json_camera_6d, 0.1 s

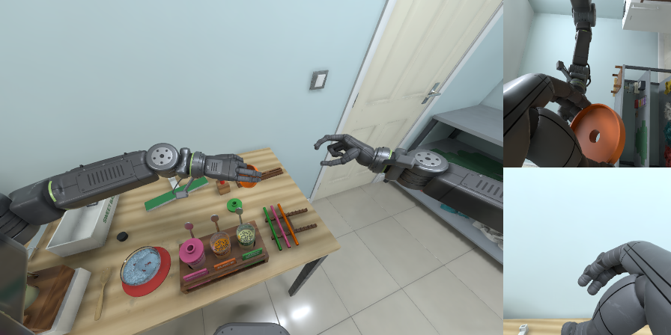R 188 -36 451, -90 29 32, -16 -91 38, 38, tips 13 14 104, 20 65 105, 5 64 105, -8 33 55, -18 33 50. L -13 24 456, 66 14 74, -75 -2 66, 58, tips 12 -6 104, 20 -77 105, 6 -77 105, -9 -36 47, -18 -35 43. Base. Head 0 43. Camera 600, 0 -73 -68
{"right": {"position": [0.188, -0.036, 0.451], "rotation": [-0.400, -0.298, -0.867, -0.155, -0.910, 0.384], "gripper": 0.038, "thumb": [0.013, 0.014, 0.104], "index": [0.020, 0.065, 0.105], "middle": [0.005, 0.064, 0.105], "ring": [-0.008, 0.033, 0.055], "little": [-0.018, 0.033, 0.050]}, "left": {"position": [-0.013, 0.024, 0.456], "rotation": [-0.105, 0.990, -0.089, -0.748, -0.020, 0.663], "gripper": 0.058, "thumb": [0.012, -0.006, 0.104], "index": [0.020, -0.077, 0.105], "middle": [0.006, -0.077, 0.105], "ring": [-0.009, -0.036, 0.047], "little": [-0.018, -0.035, 0.043]}, "base": [0.000, 0.000, 0.000], "head": [0.002, 0.750]}

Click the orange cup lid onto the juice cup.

{"right": {"position": [0.174, -0.029, 0.450], "rotation": [-0.294, -0.331, -0.897, -0.176, -0.903, 0.391], "gripper": 0.038, "thumb": [0.013, 0.014, 0.104], "index": [0.020, 0.065, 0.105], "middle": [0.005, 0.064, 0.105], "ring": [-0.008, 0.033, 0.055], "little": [-0.017, 0.033, 0.050]}, "left": {"position": [0.006, 0.017, 0.408], "rotation": [-0.044, 0.999, 0.023, -0.665, -0.047, 0.746], "gripper": 0.043, "thumb": [0.014, -0.019, 0.104], "index": [0.020, -0.070, 0.106], "middle": [0.006, -0.069, 0.105], "ring": [-0.009, -0.036, 0.047], "little": [-0.018, -0.035, 0.043]}, "base": [0.000, 0.000, 0.000], "head": [0.003, 0.750]}
